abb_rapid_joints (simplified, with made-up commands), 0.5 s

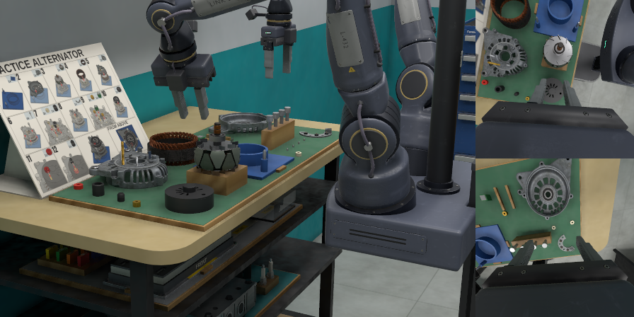R joints 16 22 19 84 -27 78 12, 481 -295 181, -1 0 -100, -6 -100 0, 86. L joints 16 7 2 97 2 76 -97, 398 282 195, 0 -39 -92, -99 -12 5, 34. Torso joints 498. Base. Camera -387 1596 547, 44 -85 -28, -89 -46 1
T_ROB_R: MoveAbsJ [16.0,21.7,19.2,84.2,-27.5,77.9,12.2], v10, fine, tool0;
T_ROB_R: g_MoveTo 86.0;
T_ROB_L: MoveAbsJ [16.1,7.5,2.3,97.0,2.5,76.0,-96.7], v10, fine, tool0;
T_ROB_L: g_MoveTo 33.8;
Set_torso [497.9];
Set_base [0.0,0.0,0.0];

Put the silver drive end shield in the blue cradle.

T_ROB_R: MoveAbsJ [13.6,39.5,16.0,71.2,-31.5,72.5,14.6], v300, fine, tool0;
T_ROB_L: MoveAbsJ [16.9,7.9,2.9,98.2,4.5,74.9,-104.8], v30, fine, tool0;
